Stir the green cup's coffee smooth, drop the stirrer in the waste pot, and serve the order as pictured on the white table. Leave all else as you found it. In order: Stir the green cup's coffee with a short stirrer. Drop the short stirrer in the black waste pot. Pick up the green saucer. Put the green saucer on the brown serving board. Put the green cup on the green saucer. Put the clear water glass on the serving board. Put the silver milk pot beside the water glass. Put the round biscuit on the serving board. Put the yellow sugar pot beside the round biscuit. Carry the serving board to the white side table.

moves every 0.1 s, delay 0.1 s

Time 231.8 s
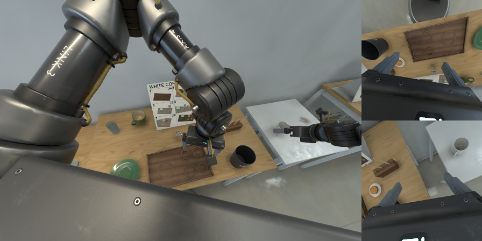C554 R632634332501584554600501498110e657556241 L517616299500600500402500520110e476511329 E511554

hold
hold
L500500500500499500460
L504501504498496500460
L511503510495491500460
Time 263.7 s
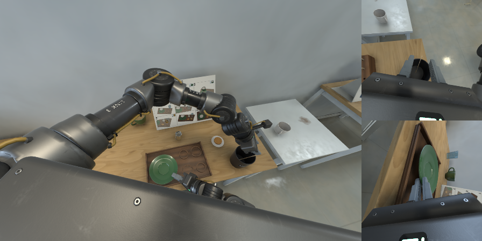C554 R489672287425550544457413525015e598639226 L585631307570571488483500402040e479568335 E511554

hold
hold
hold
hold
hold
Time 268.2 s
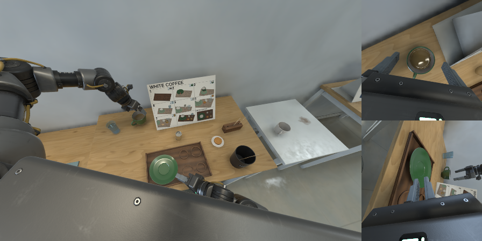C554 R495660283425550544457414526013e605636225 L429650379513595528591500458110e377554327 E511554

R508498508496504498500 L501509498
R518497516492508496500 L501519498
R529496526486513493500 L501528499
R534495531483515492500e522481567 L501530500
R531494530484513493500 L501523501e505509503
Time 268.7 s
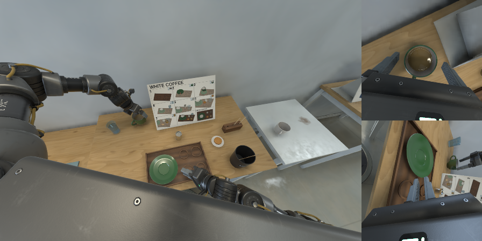C554 R505658292437564545456423547013e610633239 L429660378513595528591500458110e378560328 E511554

R528495526485512495500 L500516501
R528496524485512496500 L500512500
R531496525484512496500 L499508499
R533495527482512496500 L500505499501500500468
R536494530480512496500
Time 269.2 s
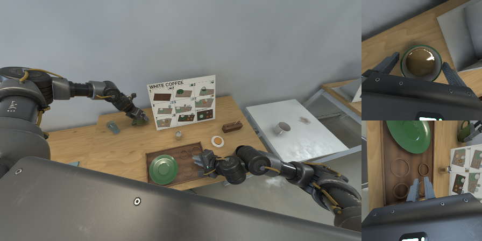C554 R519655306451578538465442573013e618610278 L429666378513595528591500457110e380563329 E511554

R538493532478513497500
R540492533478513499500 L500500500
R538491532478513501500
R537490532479512503500
R536489533480512504500
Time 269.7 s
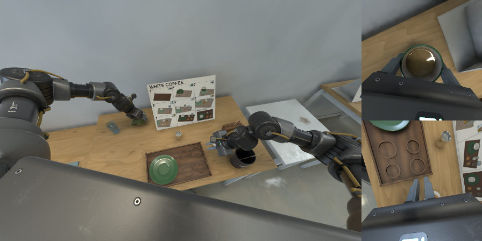C554 R538651322457588518484473595013e625589288 L429667378513595529591500457088e380563329 E511554

R535490532481511506500
R532489531483510507500
R526492524487507506500 L500498500
R518493517491505504500 L500497500
R509497509495502502500 L500492499
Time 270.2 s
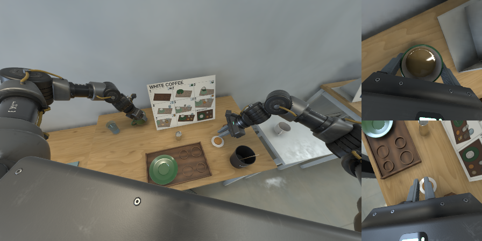C554 R552646335449586501500499600013e628582289 L429666378513595528590500457088e380563328 E511554

R503498503498501501500 L500486498500499500500
L501481491500498500500
L502478483500497500500
L503479472500495500500
L503483462500493500500
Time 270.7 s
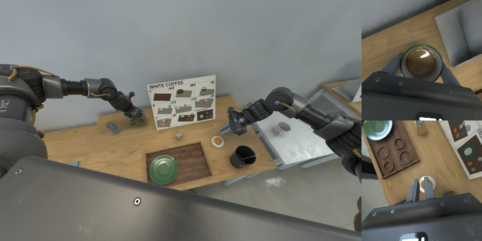C554 R553646336449586500501501600013e627581290 L430658372512595529592500462088e376559326 E511554

L503488454500492500500
L503490449499491500500e491496492
L504491448499491500500e495496496
L505491448500490500500e501496501
L507490455500488500500
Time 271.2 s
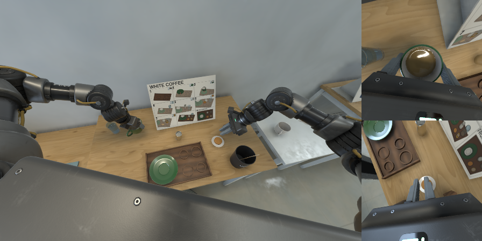C554 R553645336449586500501501600013e628581290 L431653347507595531597500477088e372557322 E511554

L510488463499485500500
L514485475499481500500
L517482486499477500500
L520480494499474501500e566475539
L521478497500472501500e574463535
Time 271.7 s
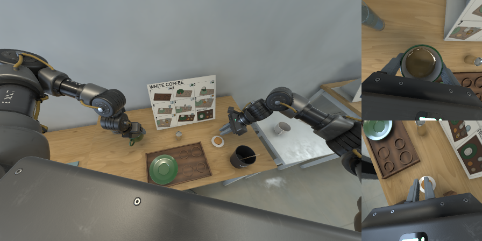C554 R553646336449586500501501600013e628581290 L439644335496595530599499516088e392550336 E511554

L521478499500472501500e573458526
L520477499500472501500e563460516
L520478498500471501500e558463509
L520481496500471501500e556465503
L520487491500472500500e550474500
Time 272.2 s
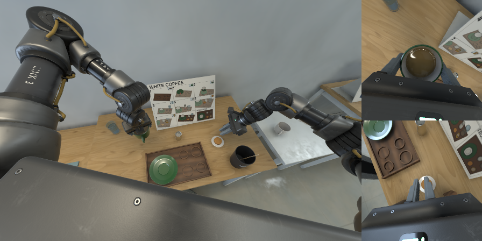C554 R553646336449586500501501600013e628581290 L449634334480595525579500562088e423531344 E511554

L521494485500472500500e544487500
Re501496500 L520504477500472500500e544502501
L520513471500472500500e545512502
R500500500 L519519465500472500500e544519502
L520521463500472500500e540524501
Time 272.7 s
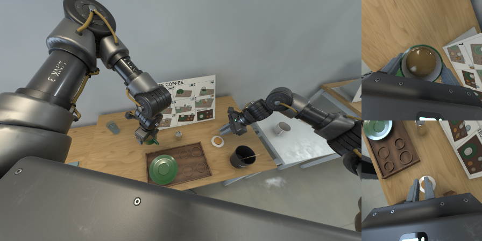C554 R553646336449586500501501600013e628580290 L459639321471595513540500592088e446533345 E511554

L520521463500472500500e534526500
L520521463500471499500e532527496
L520521464500472499500e527526496
L520521463499472500500e523528496
L518519466499475500500e518527496
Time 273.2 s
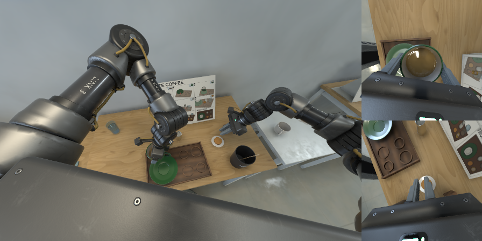C554 R553646336449586500501501600013e628580290 L468649304468595499497500600088e462546343 E511554

L516515471500478500500e511528497
L512511479500484499500
L508507486500490499500
L503503494500495499500
L501501497500498500500
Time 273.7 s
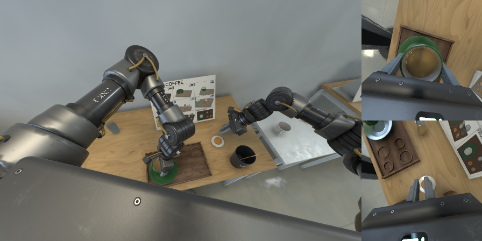C554 R553645336449586500501501600013e628580290 L474655295470595491472500596088e466556342 E511554

hold
hold
L500499501500503500500
L500499501500506500500
L500500500500511500500
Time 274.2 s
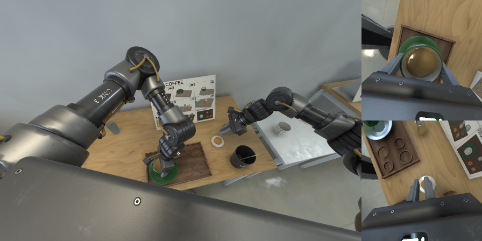C554 R553645336449586500501501600013e628580290 L474655295470595492475500597088e466556342 E511554

L500501500500515500500
L499502500500517500500
L499502500500518500500
L499502500500518500500
L500502501500518500500
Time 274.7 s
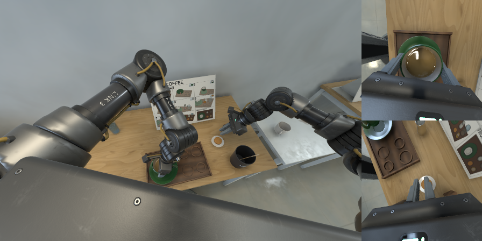C554 R553645336449586500501501600013e628580290 L473656295469595501504500600088e473558339 E511554

L500502501500518500500
L500502501500518500500
L500504500500516500500
L501506500500514500500
L500508500501509500500
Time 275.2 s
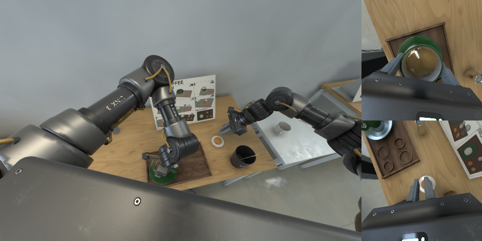C554 R553645336449586500501501600013e628580290 L474659295471595510532500595088e478561337 E511554

L500510500501504500500
L500509500500501500500
L500505500
L500502500
L500501499500500500512
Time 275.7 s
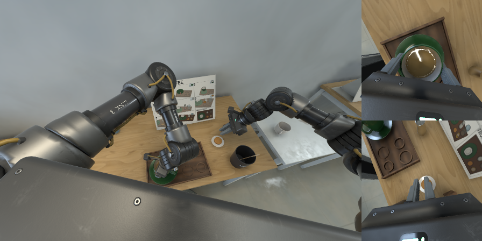C554 R553645336449586500501501600013e628580290 L474663296471595511536500593088e479565336 E511554

hold
hold
hold
hold
hold
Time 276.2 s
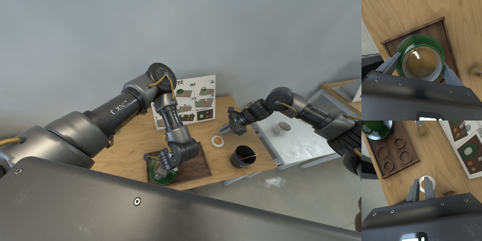C554 R553645336449586500501501600013e628580290 L474663295471595511536500593100e479565336 E511554

L500495500e503491500
L499489500e502487501
L498480502e499479504
L496475505500498499500
L489476514499495498500
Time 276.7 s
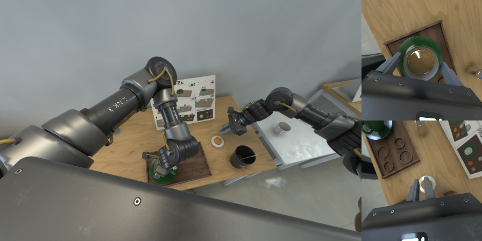C554 R553646336449586500501501600013e627580290 L473656297471595511535500594100e478557337 E511554

L480482524499490497500
L473489535499486496500
L469493540499485495481
L467495543499484495500
L467495543499484495500
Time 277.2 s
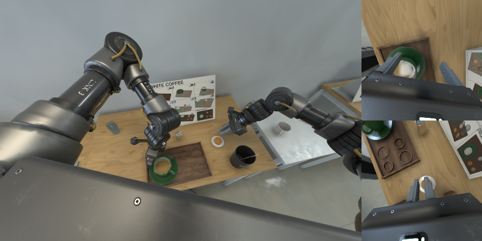C554 R553646336449586500501501600013e628580290 L459650315477597502510500599081e444547347 E511554

L468494543500483495500e418483498
L468493543500483494500e421490490
L468494543501483494500e425498485
L467495542501483495500e433501482
L464496539501484495500e444497480
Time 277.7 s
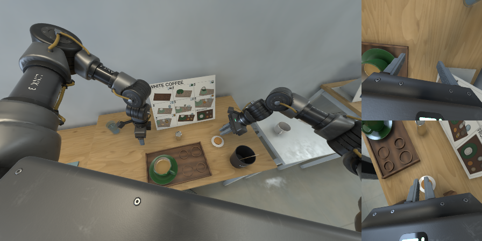C554 R553646336449586500501501600013e628580290 L444647335486599497484500599081e405543342 E511554

L462497534502484495500e446503477
L457500526502484495500e443511472
L451503519502483495500e447511469
L448504516502483496500e450507467
L448504515503484496500
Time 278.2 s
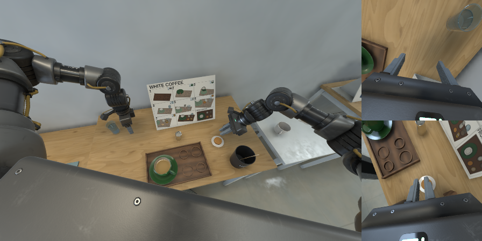C554 R553646336449586500501500600013e628580290 L421648348495600497456501590081e378546328 E511554

L448504515503484496500e459511465
L448504515504484496500e464512465
L450503514504484496500e471509468
L453503514503485497500e478506475
L464502511503489498500e486504482
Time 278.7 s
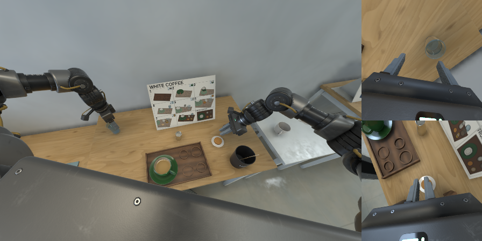C554 R553646336449586500501501600013e628580290 L395649356503600502433500574081e362550312 E511554

L477502507502493499500e491501490
L489501504
L497500501
L500500500500500500500
hold
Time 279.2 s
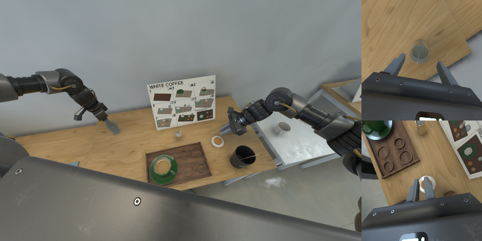C554 R553646336449586500501501600013e627581290 L389650358504600504428500570081e359551309 E511554

hold
L501505499
L502511499
L503520498
L503526499
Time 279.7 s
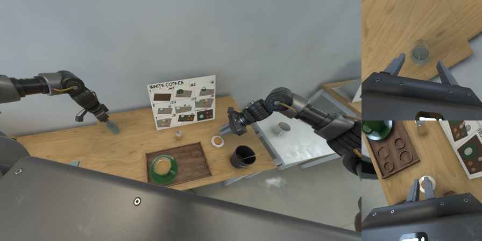C554 R553646336449586500501501600013e628580290 L389654357504600504428500570081e360553310 E511554

L502526498
L501521499
L501514499
L501508500
L500503500
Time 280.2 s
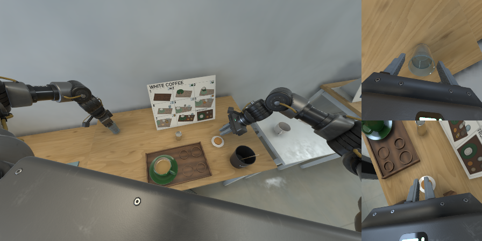C554 R553646336449586500501501600013e628580290 L390664357504600504428500570081e362557312 E511554

hold
hold
L500499500500500500470
hold
hold
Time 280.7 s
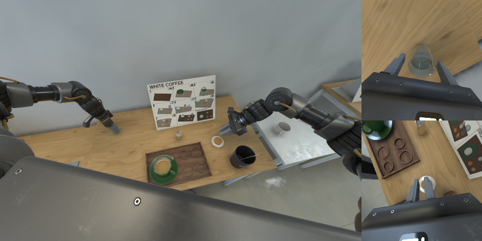C554 R553646336449586500501501600013e628580290 L390664357504600504428500570059e362557312 E511554

hold
L500500500
hold
L500500500500500500492
L500499500
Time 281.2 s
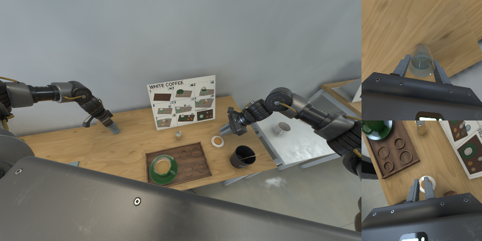C554 R553646336449586500501501600013e628580290 L390664357504600504428500570057e362557312 E511554

L500497500
L501492499
L504487498
L511484497500501500500
L520483494500502500500
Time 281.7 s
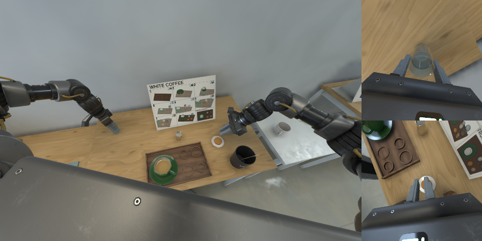C554 R553646336449586500501501600013e628580290 L393659356504600504429500570057e362556311 E511554

L531486492500504500500e505493507
L540490489500505500500e509494511
L546494487500506500500e515496518
L548495486500506500500
L548496486500506500500
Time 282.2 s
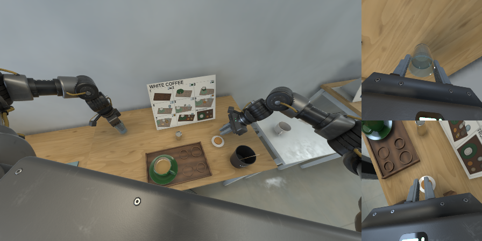C554 R553645336449586500501501600013e628580290 L413654350504600504436499577057e367553318 E511554

L549496486500506499500
L549497486499506499500
L549497486499506500500
L550497486500507500500e536500527
L549498486500507500500e539501526
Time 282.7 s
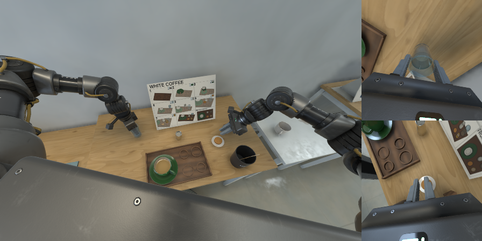C554 R553645336449586500501501600013e628580290 L436654344504600503444500583057e381554330 E511554

L550498485500506499500e541500525
L548499486500506500500
L549498486500506500500
L549498486499506500500
L549498486500506499500
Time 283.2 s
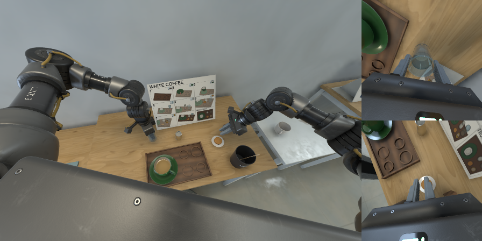C554 R553645336449586500501501600013e628580290 L461653337505600503453500588057e404555342 E511554

L549498486500507499500
L548499486500507500500e553502511
L548499486500506500500e555500508
L549499486500506500500e554501505
L550500485500506500500e554502502
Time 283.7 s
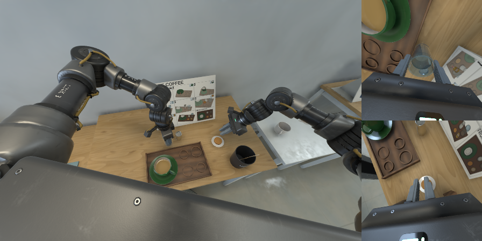C554 R553646336449586500501501600013e628580290 L485654330505600502463500593057e431557347 E511554

L549501485500506500500
L548501487500506499500
L548501487500506499500
L546500487500506500500
L541500487500506500500
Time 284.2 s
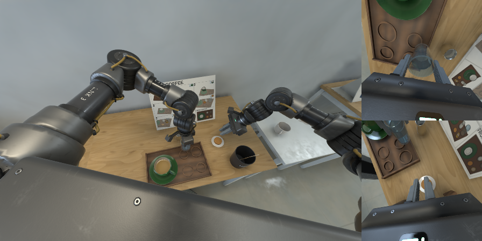C554 R553646336449586500501501600013e628580290 L510654323505600501473500596057e456560345 E511554

L535501489500505500500
L525500493e526499492
L515499496501501499500
L506499499501501499500
hold
